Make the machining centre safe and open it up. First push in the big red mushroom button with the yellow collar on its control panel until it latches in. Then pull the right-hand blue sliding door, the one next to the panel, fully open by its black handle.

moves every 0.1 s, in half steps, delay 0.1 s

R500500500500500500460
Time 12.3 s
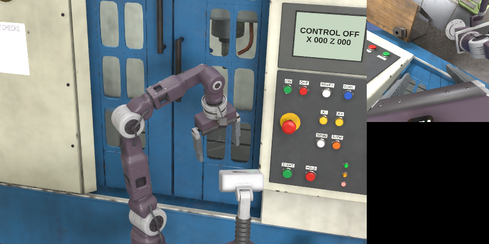C524 R528700649510595531412523459110e465662617

R504498498500494498460
R512496497498486496460
R529490490497468490500
R547484485495450482500
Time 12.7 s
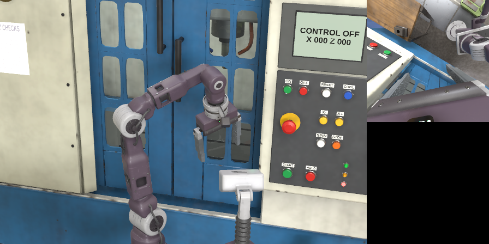C524 R530699648510595531417525450110e468661618

R560480478494438474500
R568478474494432468500
R572476471492430463460
R572476471492430461460
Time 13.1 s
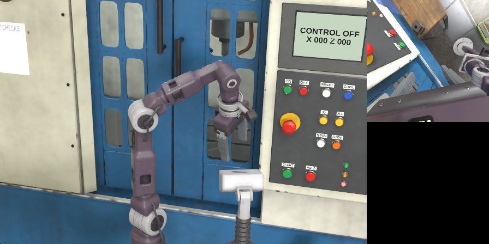C524 R543695644514593533453535419064e478660624

R574476471491430459460
R572476473491432457460
R572476477489434453476
R571476481487436449500
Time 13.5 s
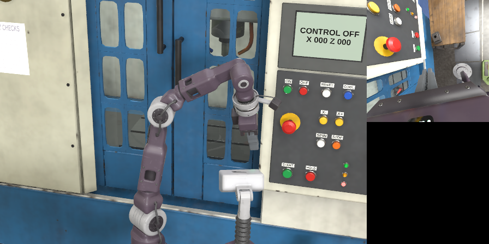C524 R556690638524590536505536407000e490661632

R571476487485438447500
R569476494483442447500
R562480500483448449500
R552482505485458453500
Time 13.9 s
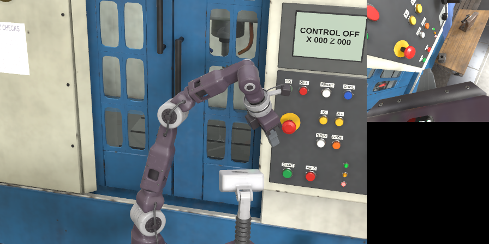C524 R570686637539583540550517415000e495662632

R538486506488470463500
R526490508492480473500
R514494505497488486500
hold
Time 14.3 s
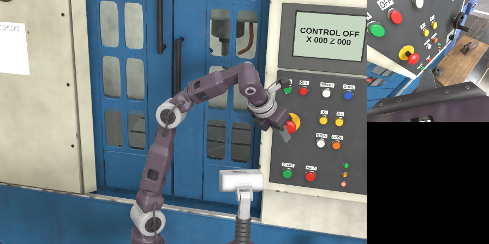C524 R575684638548577542565501424000e494662631

R504498500500498498500
hold
R500500500
hold
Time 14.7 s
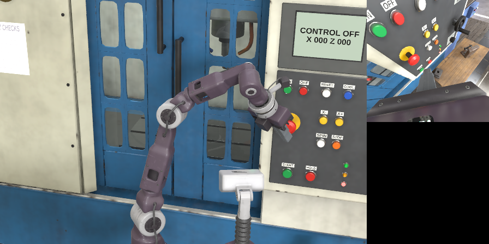C524 R576684638548577542566500425000e494662632

hold
R505502516500502500500
R512502533
R513502545
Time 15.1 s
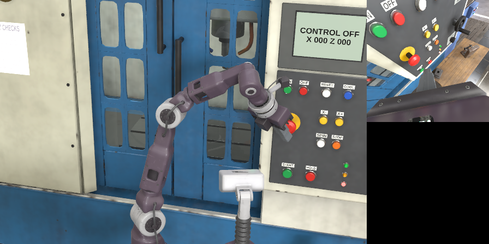C524 R577684641549577542565500424000e494662632

R513500545
R510500539500500498500
R508500533
R504500524
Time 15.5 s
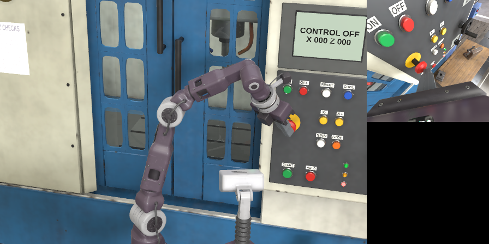C524 R579684648549577541565500424000e493662634

R504500524
R503500518
R503500512
R503500512
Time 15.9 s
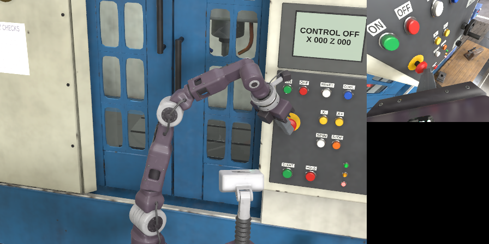C524 R579684651549577541565499424000e493662635

hold
hold
R496500498502496500500
R485500485500492500500
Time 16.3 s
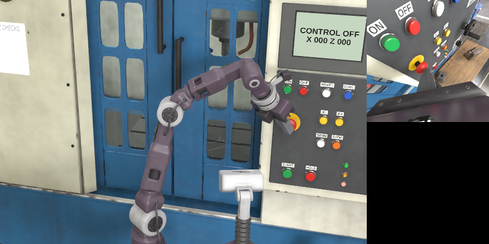C524 R579684651549577541565499424000e494662635

R453496479500486502500
R421492483500482502500
R399488508500480502500
R392488531498482500540
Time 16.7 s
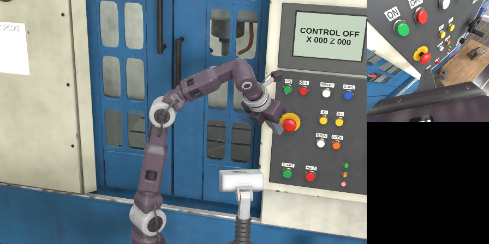C524 R566683649544577546573500431000e484660629

R389486549498486502540
R392484555500488502540
R394482561500488502540
R396482563500488502540
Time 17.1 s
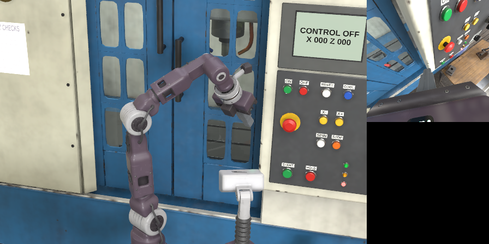C524 R545680659540577549578499438014e467661617

R396482563500488502540
R396484565502488502522
R398484566502488502500
R400486566502488502500
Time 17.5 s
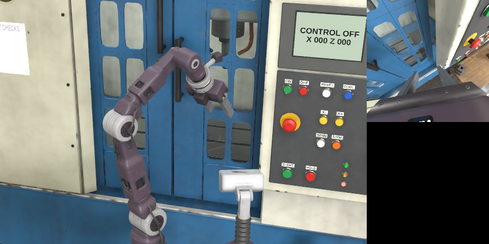C524 R525676672536577552583499444058e459663613

R397484568502488502500
R397486568502486502500
R397486570502486502500
R403488572502484502500
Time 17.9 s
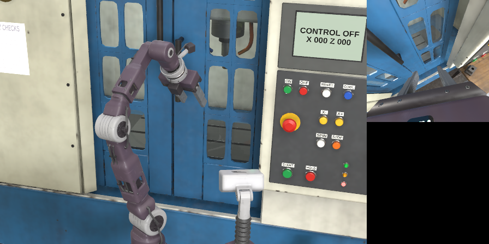C524 R506673684533577555587498450058e455664613

R415492573502484502500
R435494568502482502500
R462496554504486502500
R485498539504490502500
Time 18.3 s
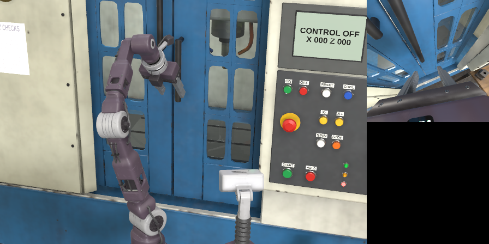C524 R492672697527577558591498459058e457663616

R498500524502494502500
hold
hold
hold
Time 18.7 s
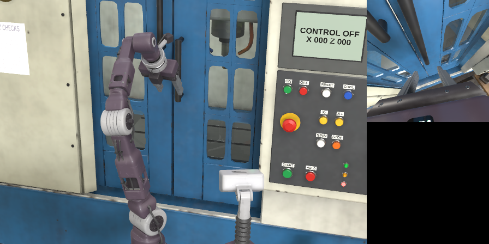C524 R492672700525577559592499461058e458663618

R507498516502498500500
R512496533
R519496547
R521498551
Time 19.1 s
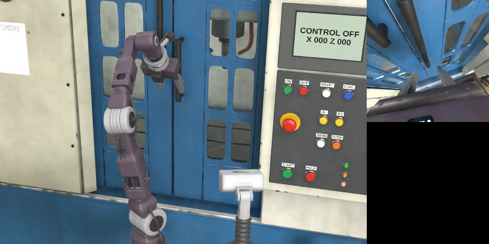C524 R494672705525577560593500462058e462662621

R521500551
R519500545500500500460
R514500533500500500460
R507498518502500500460
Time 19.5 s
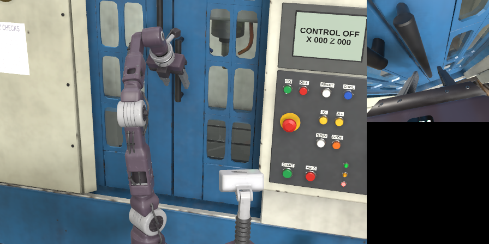C524 R498672714524577559593500462058e469661628

R503500508
R502500502500500500460
R500500500500500500474
hold
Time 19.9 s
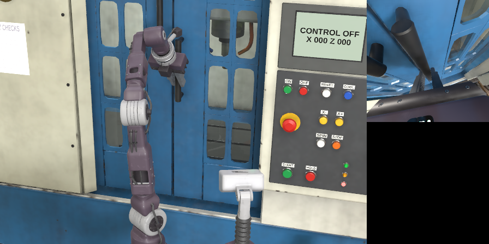C524 R498672715525576560593500462020e469660628

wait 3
R508500499
R516500497
R524500496
R528500494
R531500492
R535500492
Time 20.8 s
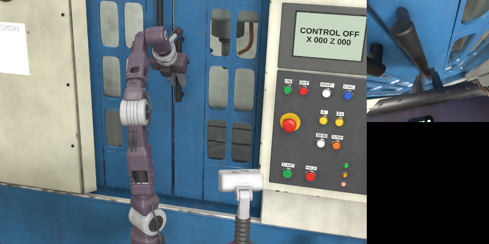C524 R499672715523577560593500464020e469660629

R539500490
R539500490
R539500490500510500500
R537500490500516500500
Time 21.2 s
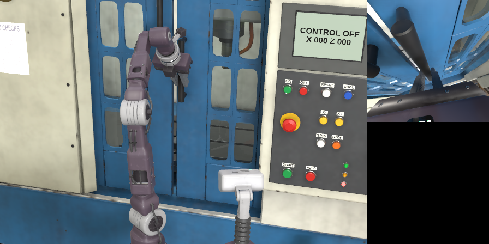C524 R502672714523576560593500464020e470660629

R541500491502522500500
R549500489502528500500
R561500486502534498500
R571500483502540500500
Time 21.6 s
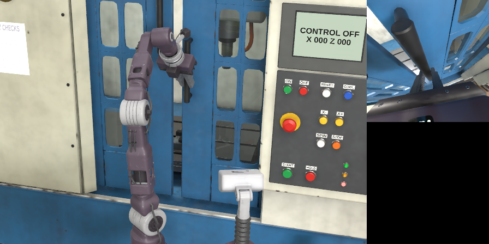C524 R507672712530576558589500454020e470660629

R584500479502542500500
R596500476502544498500
R604500475502544498500
R612500471502544498500
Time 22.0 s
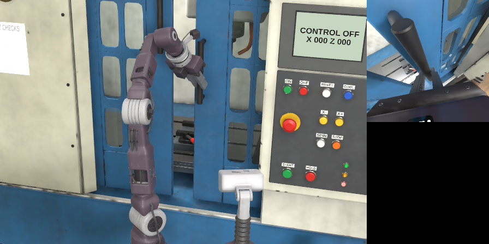C524 R520672709543575550576500435020e472660631

R614500469502544498500
R616500469504544496500
R612500469502544496500
R606500469502542496500
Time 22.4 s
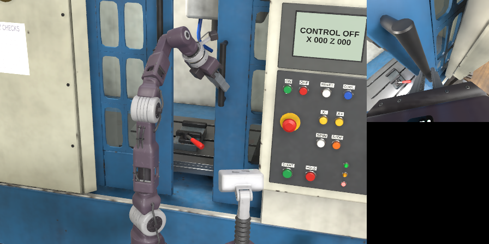C524 R539671704556574538557500418020e480661636

R596500472502538498500
R588500474502536496500
R574500477502530498500
R557500482500524498500
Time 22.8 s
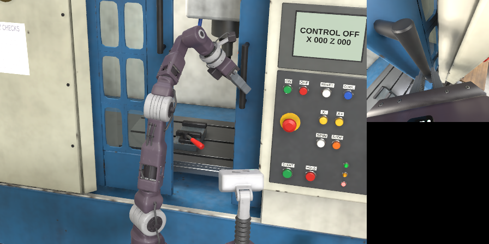C524 R555671700564573526537500407020e488662641

R541500485500518498500
R531500488502514498516
hold
hold
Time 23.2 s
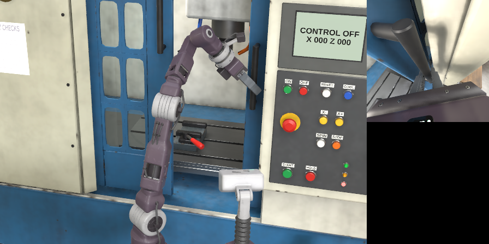C524 R560671699566572520529500404020e491663643

hold
R494500498
R456500497
R422498495
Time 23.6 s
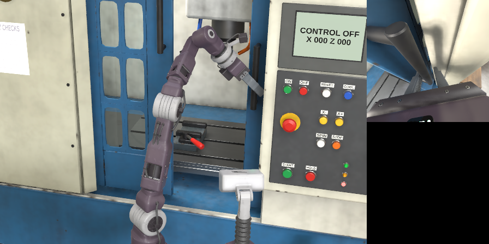C524 R561671698567572519527501404036e489662642

R432498494
R470500496
hold
R500502500498500502464
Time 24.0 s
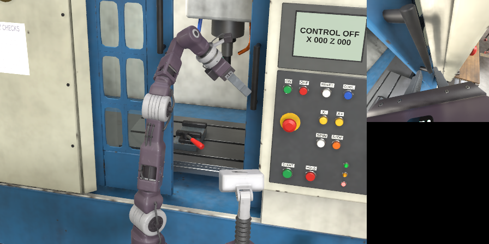C524 R551671697567572519527501404036e484661639

hold
R500500500500500500500
hold
hold
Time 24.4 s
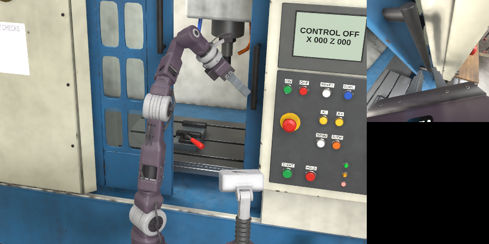C524 R551671697567572519527500404009e484661639

hold
R502500502
R514500507
R527500510
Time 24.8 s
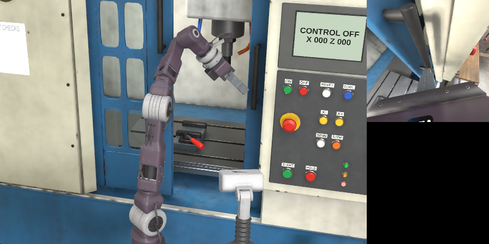C524 R551671697567572519527500404000e484661639

R536500504
R542500497
R555500494
R559500492
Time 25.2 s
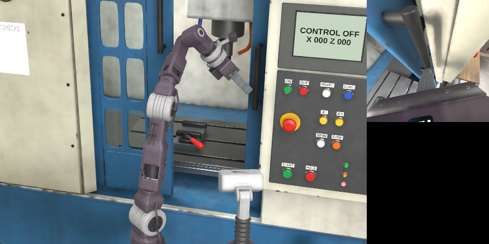C524 R555671697566573519527500404000e487662641

R555500494
R548500495
R540500497
R532500498
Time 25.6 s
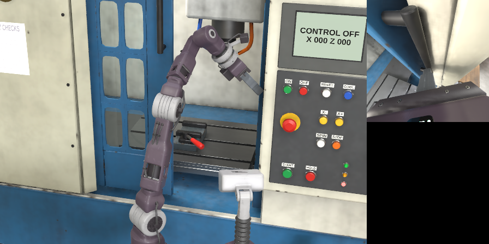C524 R564671695566573519527500404000e492663643

R522500501
hold
hold
R500500500500498498500
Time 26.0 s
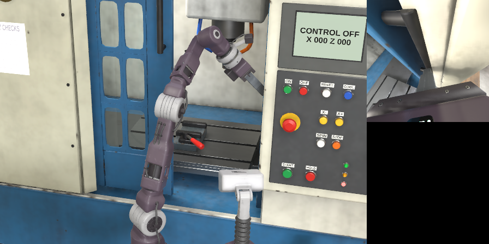C524 R565671695566573519527500404000e493663644

R482500493500494498540
R449498477500490502540
R418494461498488504540
R403492444498486506540
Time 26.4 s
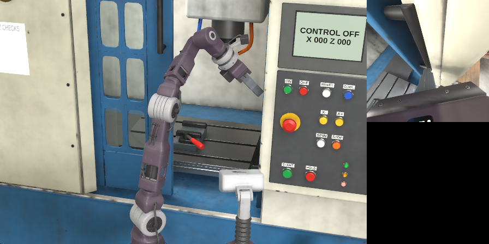C524 R557671691564573522532500405019e484661637

R404490434498484506540
R414488430498486506540
R428488435498488506540
R451492451498492506531
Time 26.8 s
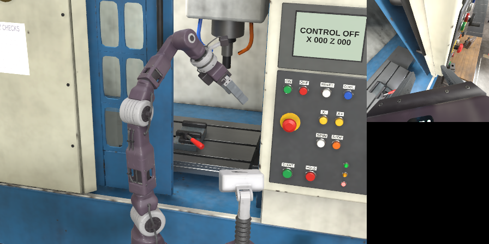C524 R541669678560575527541500409099e467661628

R468494464498494504500
R485496483
hold
hold
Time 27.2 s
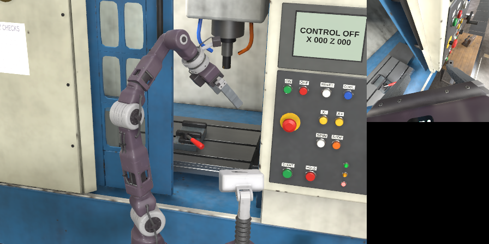C524 R536668674558576528544500410110e464661626

hold
hold
hold
hold
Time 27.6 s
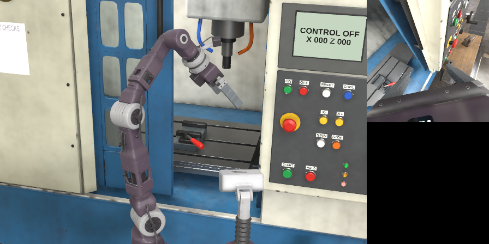C524 R536668674558577528544500410110e464661626

hold
hold
hold
hold
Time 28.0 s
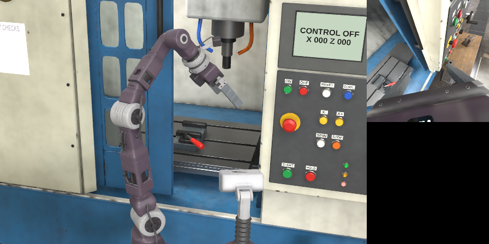C524 R536668674558577528544500410110e464661626

done
